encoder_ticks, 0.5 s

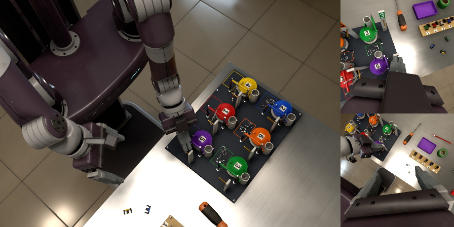R joints 9 -12 3 144 37 33 98, 324 -159 301, 33 28 -90, 69 -73 3, 94. L joints -27 10 50 116 0 -33 0, 385 20 107, 53 -27 -80, -47 -88 0, 2. Torso joints 758. Base. Camera 616 -226 1121, -30 27 -92, 76 65 -6
2156,1910,2080,3687,2465,2428,3163,94,1737,2163,2621,3372,2047,1667,2043,2,758,0,0,2048

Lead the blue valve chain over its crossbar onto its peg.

2156,1910,2080,3687,2465,2428,3163,94,1739,2163,2621,3372,2045,1668,2043,14,758,0,0,2048
